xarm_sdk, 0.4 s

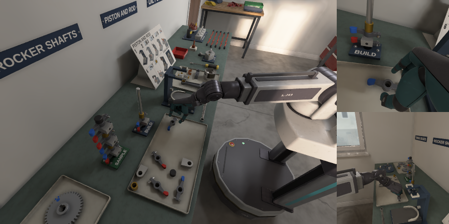R 628 256 60, 13 34 -93, 94 -34 1, 27, tips 15 16 122, 15 80 123, 6 37 87, -8 31 78, -19 33 70. Base. Camera 499 749 624, 22 -66 -72, -93 -36 4
arm.set_servo_cartesian([628.4, 256.3, 59.8, 179.7, -21.1, 70.4])
arm.set_gripper_position(247)
arm.move_thumb(14.8, 16.0, 121.6)
arm.move_index(15.4, 79.6, 123.2)
arm.move_middle(6.4, 36.5, 86.7)
arm.move_ring(-8.5, 31.2, 78.0)
arm.move_little(-18.5, 32.6, 70.3)
base.move(0.0, 0.0, 0.0)

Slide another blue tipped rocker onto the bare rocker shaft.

arm.set_servo_cartesian([631.7, 255.3, 52.5, 179.7, -21.1, 70.2])
arm.set_gripper_position(258)
arm.move_thumb(14.8, 16.1, 121.6)
arm.move_index(14.4, 83.6, 123.3)
arm.move_middle(6.4, 36.8, 86.5)
arm.move_ring(-8.5, 31.2, 77.9)
arm.move_little(-18.0, 32.8, 70.3)
base.move(0.0, -0.1, 0.0)
